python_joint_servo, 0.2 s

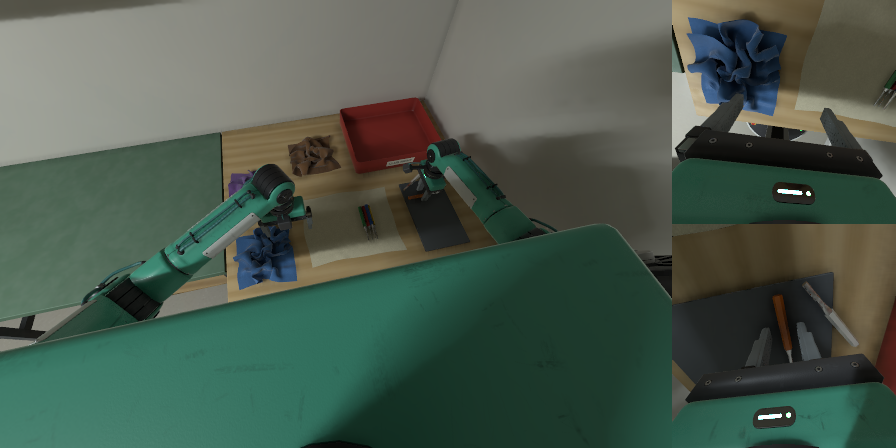R joints 22 33 -23 69 38 -81 -84, 580 -438 33, 0 0 -100, 100 0 0, 36. L joints 34 19 -60 100 39 -101 62, 478 45 150, -1 0 -100, 0 -100 0, 110. Torso joints 841. Base. Head -12 62. Camera 118 -15 832, 45 -10 -89, -21 -98 0
right.servo_j([0.380, 0.577, -0.394, 1.198, 0.666, -1.421, -1.469])
right.gripper.move(0.036)
left.servo_j([0.592, 0.329, -1.054, 1.748, 0.685, -1.759, 1.080])
left.gripper.move(0.110)
torso.move(0.841)
base.move(0.000, 0.000, 0.000)
head.move(-0.215, 1.089)

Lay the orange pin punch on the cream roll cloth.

right.servo_j([0.381, 0.570, -0.398, 1.175, 0.661, -1.401, -1.476])
